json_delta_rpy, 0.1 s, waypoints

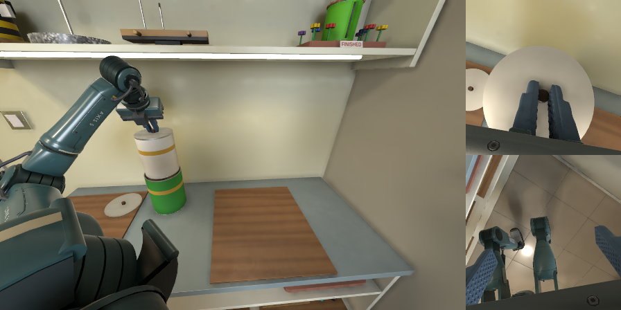R 361 -207 302, 0 0 -100, 0 -100 0, 110. L 311 614 350, 38 49 -79, 79 -61 0, 12. Base. Head 41 27. Camera 99 61 512, 67 58 -45, 66 -76 0

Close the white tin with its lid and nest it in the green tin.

{"right": {"position": {"x": -0.3, "y": -0.6, "z": -0.1}}, "left": {"position": {"x": 0.0, "y": 0.0, "z": -40.0}, "rotation": {"roll": 0.0, "pitch": 0.2, "yaw": -0.1}, "grip": 0.00}, "base": {"forward": -0.1, "left": 0.1, "turn_left": 0.0}, "head": {"pan": -0.7, "tilt": 0.3}}
